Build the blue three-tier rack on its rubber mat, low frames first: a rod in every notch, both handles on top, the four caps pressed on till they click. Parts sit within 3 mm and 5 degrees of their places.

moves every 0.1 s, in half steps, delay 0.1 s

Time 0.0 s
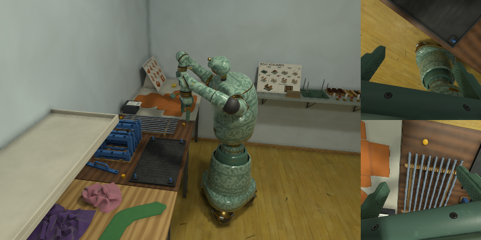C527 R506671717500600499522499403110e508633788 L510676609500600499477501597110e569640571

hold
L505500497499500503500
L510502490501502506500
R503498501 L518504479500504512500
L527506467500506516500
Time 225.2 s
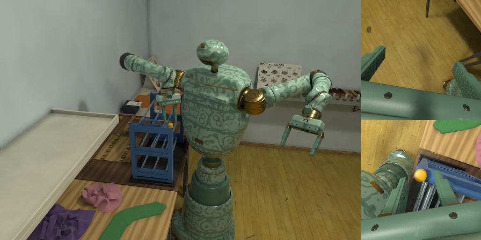C527 R490647543509597477407500464042e433593605 L612639464459578453439515578110e665598557

R498458501
R500470500
R500484500
hold
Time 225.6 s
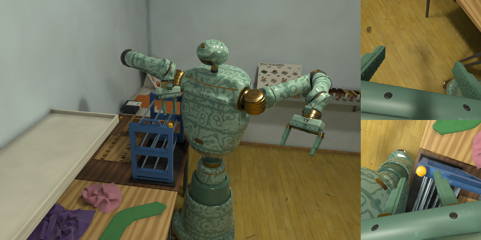C527 R490639543509597477407500464042e434589607 L613639464459578453439515578110e665598557

hold
hold
hold
R501500502
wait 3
B497497497
B490492492
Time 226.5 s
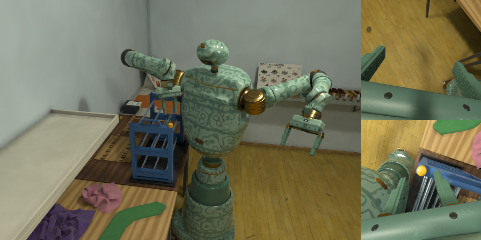C527 R490639543509597477407500464042e434588607 L612639464459578453439515578110e665598557

R498500505 B482487486
B475482481
B468477476
B464473472
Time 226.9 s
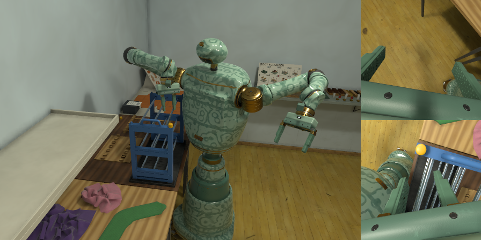C527 R488639557508597477405500468042e435589620 L607639472457578455442515580110e664598562

B461471470
B459470469
B459470468
B461471470
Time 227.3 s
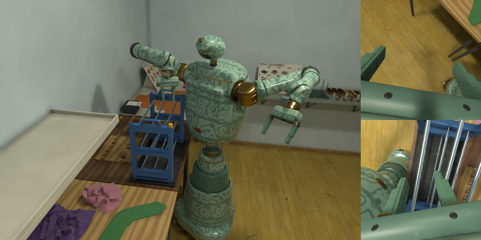C527 R487639584506597476403500477042e439589650 L597639489453578459450515585110e662598572

B465475474
B470478477
B477482481
B484488488
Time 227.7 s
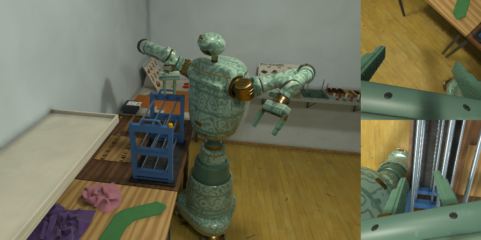C527 R488639607504597475401500484042e446589678 L591639504450578462457515589110e662598582

B492494494
hold
hold
hold
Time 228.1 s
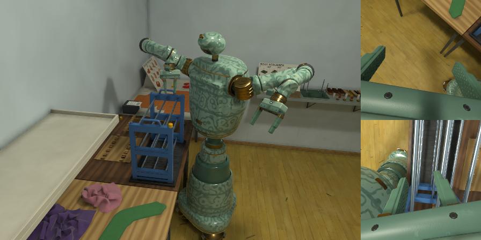C527 R488639611503597475401500486042e448589686 L589639507450578463458515589110e661598585

hold
hold
hold
hold
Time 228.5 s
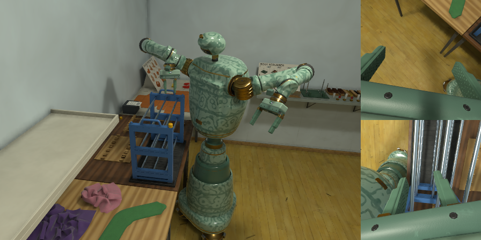C527 R488639611503597475401500486042e448589686 L589639507450578463458515589110e661598585

hold
hold
R490502508500504500500
R479506516502508499500
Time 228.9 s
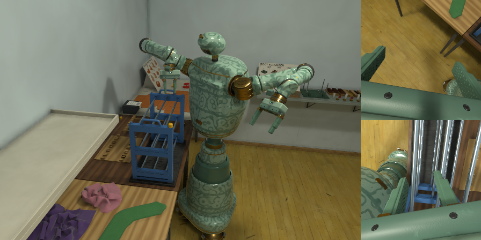C527 R488639611503597475401500486042e448589686 L589639507450578463458515589110e661598585

R463512528504516500500
R448518538505522502500
R430522548505528502500
R421526555505532502500
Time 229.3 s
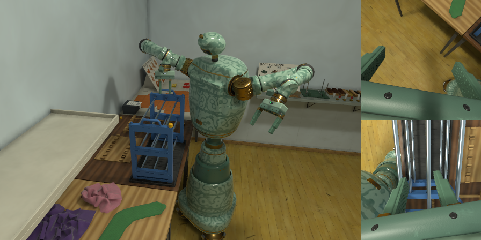C527 R478643618500597478400500499042e447591693 L589639507450578463458515589110e661598585

R418528559505534502500
R417528560506536503500
R418528562506536503500
R419532561505536504500
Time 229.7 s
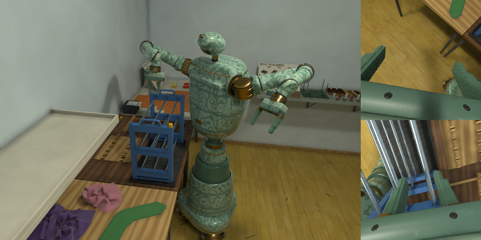C527 R458650632494598483404499528042e446598712 L589639507450578463458515589110e661598585

R423536559505534504500
R426542560506534506500
R427550561504534507500e513528548
R428554560503534505500
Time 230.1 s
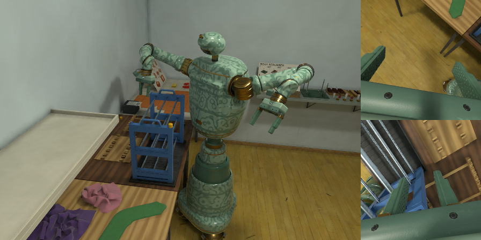C527 R442659645487598488414495551042e448605724 L589639507450578463458515589110e661598585

R431556561501534506500
R432560563502536508500
R435560564502536508500
R436560563500534509500
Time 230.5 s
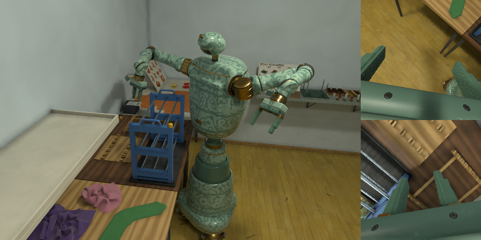C527 R429670656482598493428492569042e450611731 L589639507450578463458515589110e661598585

R438560562499534510500
R440564565499536510500
R443564566498534508500
R443564566499534510500
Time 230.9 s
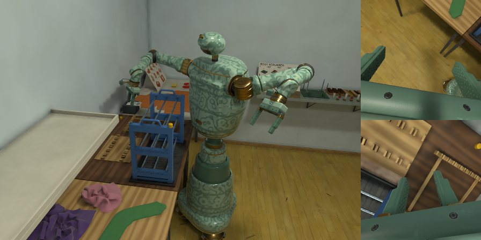C527 R417684670475597497448489585042e454619738 L589639507450578463458515589110e661598585

R446564567497536511500
R448564568497534511500
R451566568497534511500
R453566567495534512500
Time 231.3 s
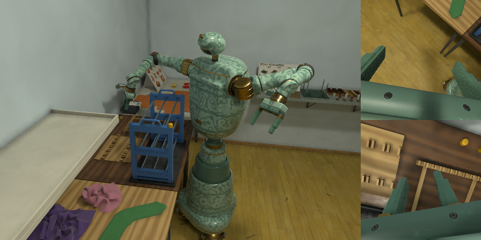C527 R405698684469595503472488595042e457624742 L589639507450578463458515589110e661598585

R454568569493534513500
R456568570493534513500
R458566569493534513500
R460566568493532513500
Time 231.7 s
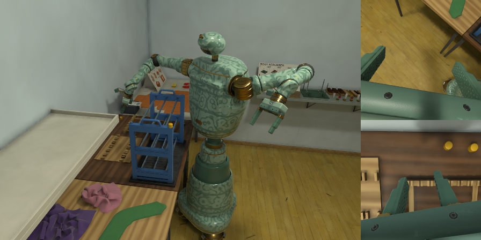C527 R396712699463593508498491600042e458627743 L589639507450578463458515589110e661598585

R462570567493532513500
R464568563493530513500
R468560554493526513500
R476552543494520510500
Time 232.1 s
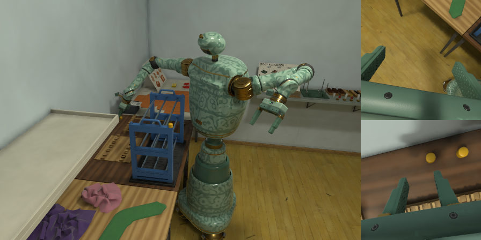C527 R388727714457590513521497598042e456631741 L589639507450578463458515589110e661598585

R485538527497512506500
R492526514497506504500
R496512505
R498504501
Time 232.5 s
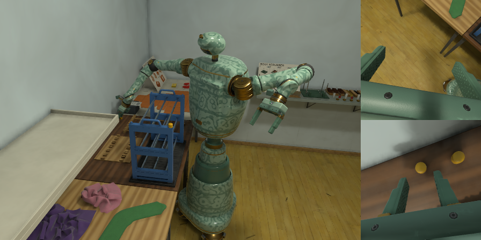C527 R385735719455588514529500596042e454635738 L589639507450578463458515589110e661598585

Re494496494
hold
hold
R500498500500502500500
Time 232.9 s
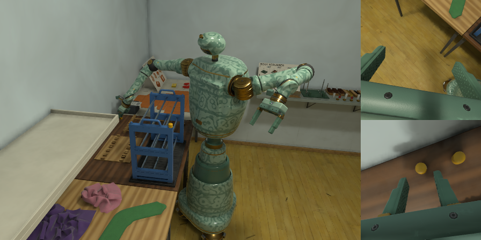C527 R385735719455588514529500596042e454635737 L589639507450578463458515589110e661598585

hold
hold
R498506501
R495512503
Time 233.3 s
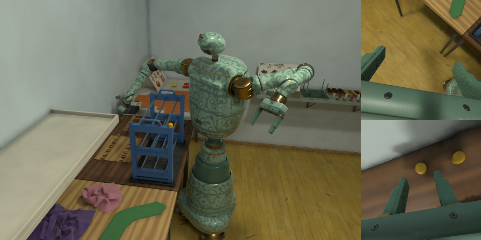C527 R385735719455588514530500595042e454635737 L589639507450578463458515589110e661598585

R490522506
R485528506
R485530506
R484530504
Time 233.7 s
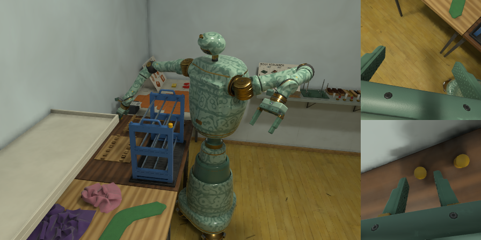C527 R382740720455588514530500595042e452637733 L589639507450578463458515589110e661598585

R489522504501498502500
R492514502
hold
hold
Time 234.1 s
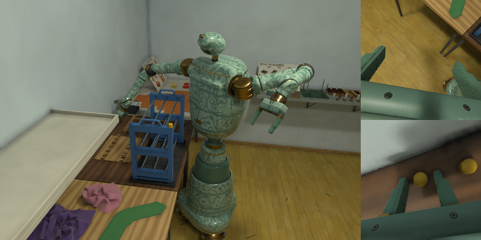C527 R380744720454588514529500596042e450641729 L589639507450578463458515589110e661598585

hold
hold
R501500502500500500460
R501500502500500500460
R500500500500502500473
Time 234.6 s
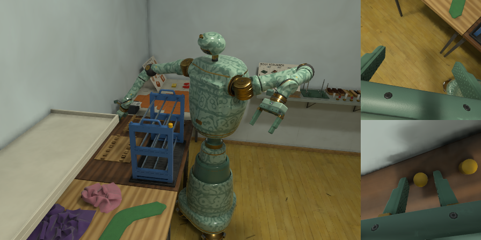C527 R380744720454588514529500596027e450642729 L589639507450578463458515589110e661598585

hold
R500498500
R500486500
R502472499500498500500
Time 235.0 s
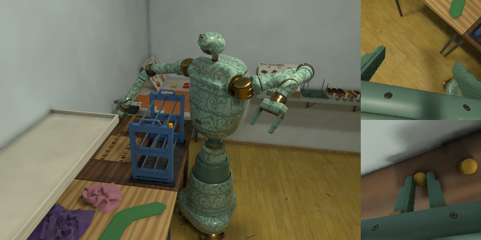C527 R380744721454588514530500595020e450642729 L589639507450578463458515589110e661598585

R504454491499496498500
R506440478499494498500
R513432461501490497500
R521430443502484495500
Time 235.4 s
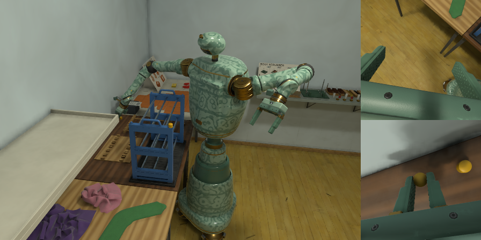C527 R381735718455588513527500596020e452636734 L589639507450578463458515589110e661598585

R527434425502480492500
R529442413501476490500
R531446407501474490500
R533446406501472490500
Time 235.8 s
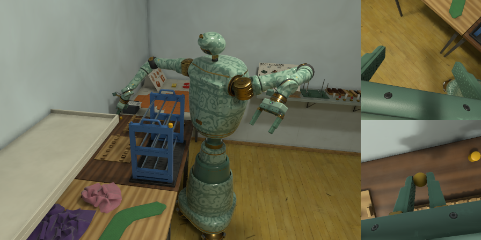C527 R387720701458590507511498599020e454630738 L589639507450578463458515589110e661598585

R534444405502472492500
R534444405501474493500e483476477
R534446405501474493500e480474472
R532446405501472493500e481480469
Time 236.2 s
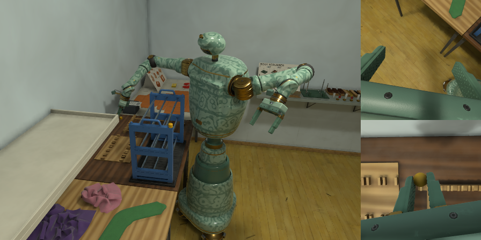C527 R393710684461592501493497600020e452627736 L589639507450578463458515589110e661598585

R533448406499472494500e481484469
R535448403499472494500e480478463
R534452405499472494500e478478457
R535450403499472494500
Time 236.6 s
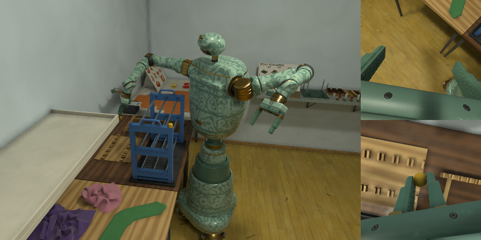C527 R400698663466594493473497596020e448622729 L589639507450578463458515589110e661599585

R534452405498472497500
R534452404498472497500
R534454404496470497500
R535454403496470497500
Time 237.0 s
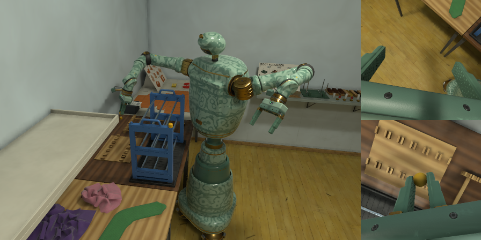C527 R409687640472595485451499587020e442616714 L589639507450578463458515589110e661598585

R535452403496470497500
R534452401496472500500e488474433
R534454401496472500500e494474432
R535454403496470500500e497478433
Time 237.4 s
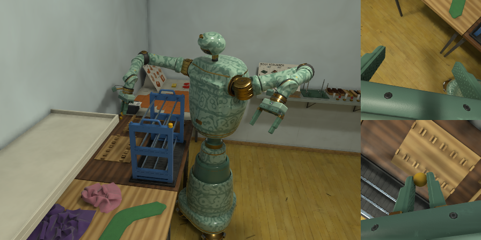C527 R415678621476595478435502576020e441613703 L589639507450578463458515589110e661598585

R535452403494470501500e500482429
R534452404494472501500e503484427
R535452403494472501500e508484427
R535452403493472504500
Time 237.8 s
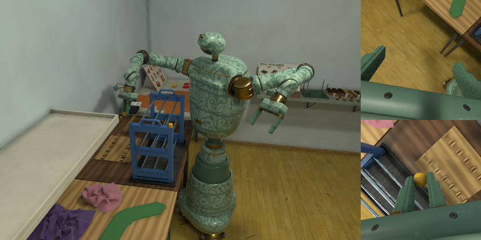C527 R423668600482594470421504561020e441608688 L589639507450578463458515589110e661598585

R534450404493472504500
R534450404493472504500
R534452405493472504500
R534454405491474505500
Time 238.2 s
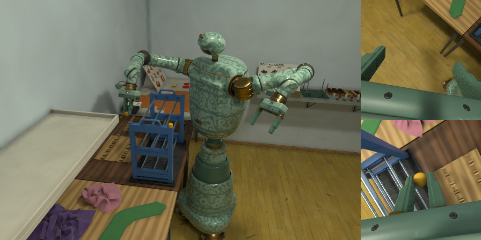C527 R430657579487592463409504542020e444605671 L589639507450578463458515589110e661598585

R533456406491474505500
R531462412492476507500
R526474424492480507500
R520486441493484504500
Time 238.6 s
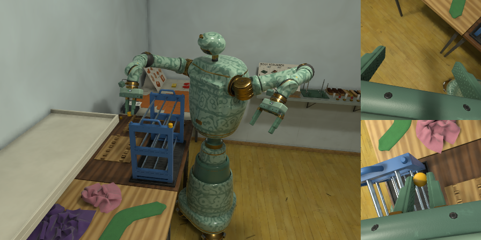C527 R438648559492590457403502524020e451604655 L589639507450578463458515589110e661598585

R510498465495490503500
R504506482497494502500
R502506495
hold
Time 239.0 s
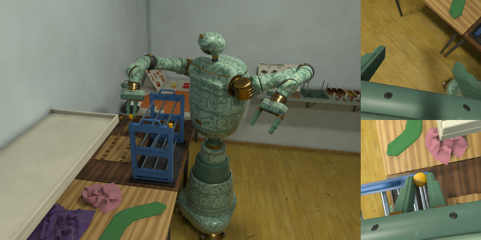C527 R441647550494588453401501515020e456605647 L589639507450578463458515589110e661598585

hold
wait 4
R499498503
hold
hold
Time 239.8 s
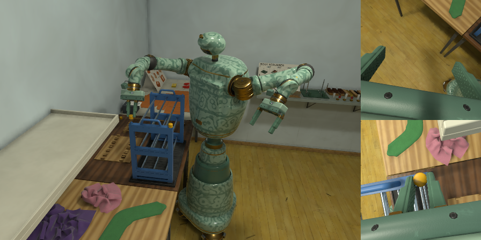C527 R441647550494588453401501515020e455606647 L589639507450578463458515589110e661598585

hold
R502502499
R502504499
R500510500
R501514502498500501500
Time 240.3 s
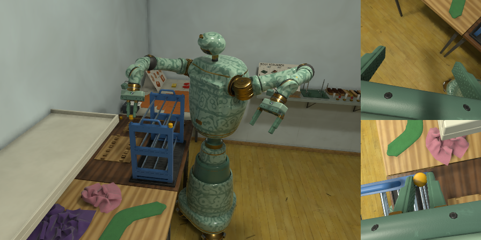C527 R441649550494588453401501515020e455606647 L589639507450578463458515589110e661598585

R501520502
R500522500
R500522500
R500520500
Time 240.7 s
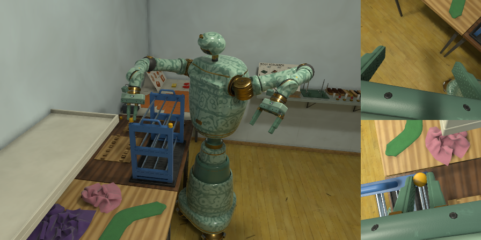C527 R441653550493588452401500515020e454608648 L589639507450578463458515589110e661598585

R501516502
R501512502
R501514502
hold
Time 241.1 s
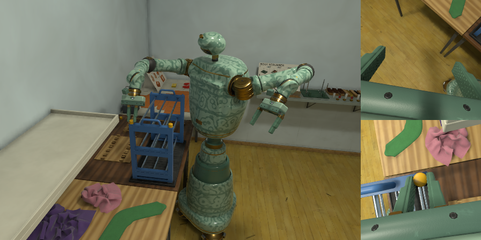C527 R441655550493587451401500515020e454609648 L590639507450578463458515589110e661598585

R502514499
hold
R502508499
R502504499
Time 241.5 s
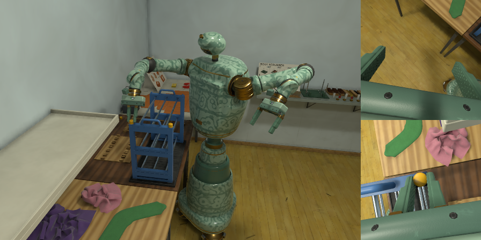C527 R441655550493587451401500515020e453609649 L589639507450578463458515589110e661598585

hold
hold
R501504502
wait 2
R501500502
R501496502
